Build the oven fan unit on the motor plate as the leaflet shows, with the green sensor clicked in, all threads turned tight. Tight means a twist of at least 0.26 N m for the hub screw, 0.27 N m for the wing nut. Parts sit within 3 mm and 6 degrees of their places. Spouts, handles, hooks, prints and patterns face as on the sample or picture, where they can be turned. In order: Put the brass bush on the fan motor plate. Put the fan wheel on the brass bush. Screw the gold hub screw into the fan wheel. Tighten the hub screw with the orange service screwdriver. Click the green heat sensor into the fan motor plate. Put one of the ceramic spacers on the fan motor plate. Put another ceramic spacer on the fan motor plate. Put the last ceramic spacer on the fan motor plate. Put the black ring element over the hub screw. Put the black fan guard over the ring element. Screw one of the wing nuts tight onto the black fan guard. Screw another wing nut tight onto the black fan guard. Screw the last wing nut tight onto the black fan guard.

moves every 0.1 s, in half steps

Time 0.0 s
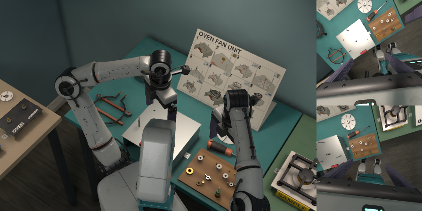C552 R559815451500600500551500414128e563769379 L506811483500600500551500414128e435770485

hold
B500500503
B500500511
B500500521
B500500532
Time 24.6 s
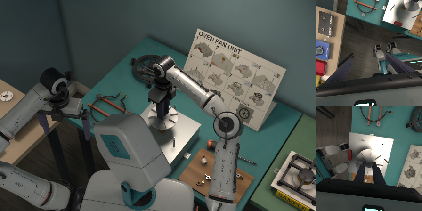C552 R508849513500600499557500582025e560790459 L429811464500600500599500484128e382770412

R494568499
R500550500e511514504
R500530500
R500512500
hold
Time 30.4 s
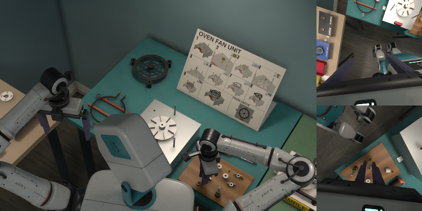C552 R548880462500600500480500598021e615808429 L429811464500600500599500484128e382770412

R512500511499540502500
R517500514500554500500
R518500517501564498500e502494492
R518500517500560500500e503494490
R515498513500550500500
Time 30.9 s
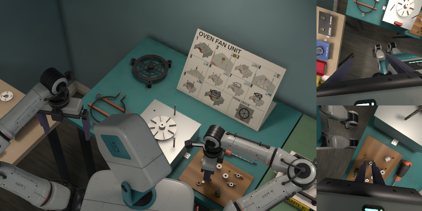C552 R552880466500600500530500595021e616808426 L429811464500600500599500484128e382770412

R511500509500536500500
R506500506500522500500
R502500504500510500500
hold
hold
hold
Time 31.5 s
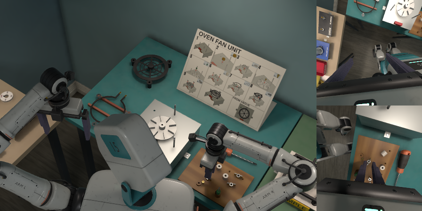C552 R554880468500600500548500588021e616808426 L429811464500600500599500484128e382770412

R500514500
R500528500
R500528500
R500520500
hold
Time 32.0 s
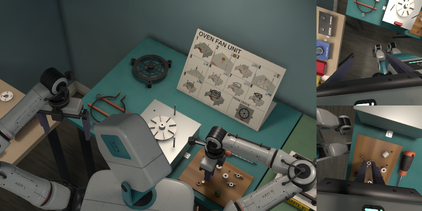C552 R554886468500600500548500588021e616810427 L429811464500600500599500484128e382770412

R500502500
hold
hold
R500500500501500498479
hold
R500500500500500500500
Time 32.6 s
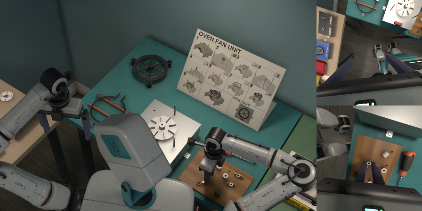C552 R554886468500600500548500588017e616810427 L429811464500600500599500484128e382770412

hold
hold
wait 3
R500500500500500500517
hold
hold
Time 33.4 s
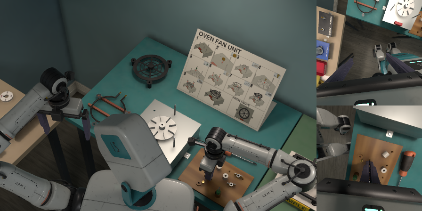C552 R554886468500600500548500588003e616810427 L429811464500600500599500484128e382770412

hold
hold
hold
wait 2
R499476497500492500500
R494456494500480500500
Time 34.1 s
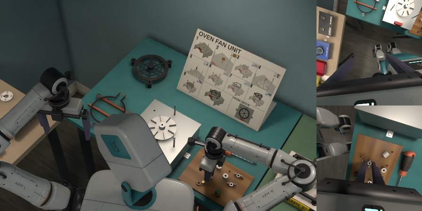C552 R554884467500600500546500589020e616810427 L429811464500600500599500484128e382770412

R487464490500464500500e494482499
R483480486500448500500e494486503
R482488483500440500500e495494504
R484492484500442500500e494496506
R485496487498450499500
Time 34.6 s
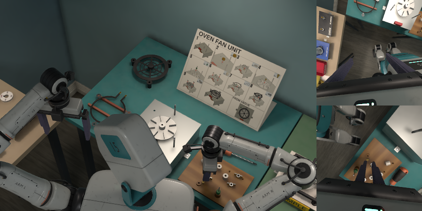C552 R549878464500600501500499600020e615807427 L429811464500600500599500484128e382770412

R488502489498460499500
R492512493499476502500
R498518496
R501512498500498500500
R500504500
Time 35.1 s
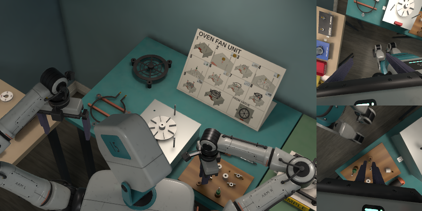C552 R548880462500600500480500598020e615808429 L429811464500600500599500484128e382770412

hold
hold
R500516500
R501530503500502500500
R501526503
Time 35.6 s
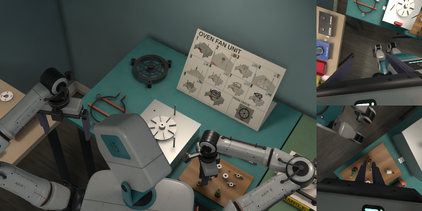C552 R548884462500600500481500598020e615809429 L429811464500600500599500484128e382770412

R500518500
hold
hold
R500500500
hold
R500500500500500500480
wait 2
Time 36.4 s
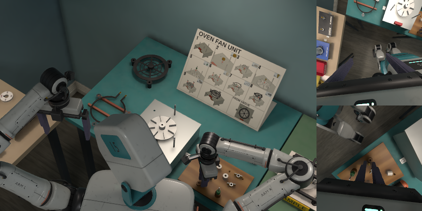C552 R548886462500600500481500598020e615810430 L429811464500600500599500484128e382770412

hold
hold
hold
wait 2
R500472500
R500442500
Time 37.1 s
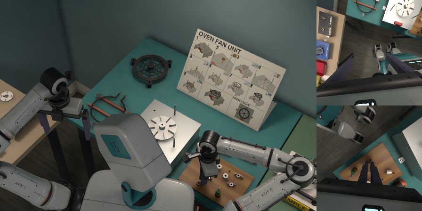C552 R548882462500600500481500598010e615810429 L429811464500600500599500484128e382770412

R500424500e497466485
R500416500e496462484
R500412500
R498414503
R486420517
